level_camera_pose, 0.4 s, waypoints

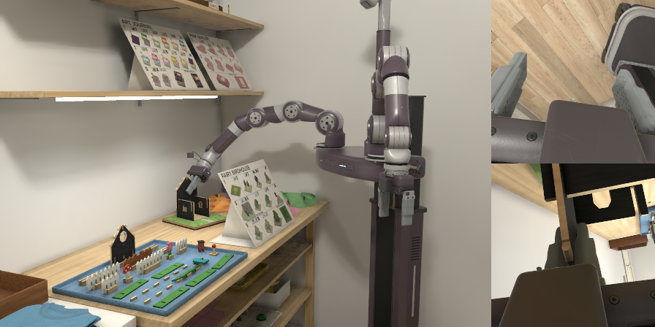R -256 422 2147, -48 70 -53, 74 0 -67, 9. L 422 349 1375, 0 100 0, -35 0 94, 94. Base. Camera 550, 0 14 99, 100 1 0
R436606787452570447574500433009 L606587594500600500465500594094 B500500500

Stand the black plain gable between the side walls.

R436607787452570447574500433000
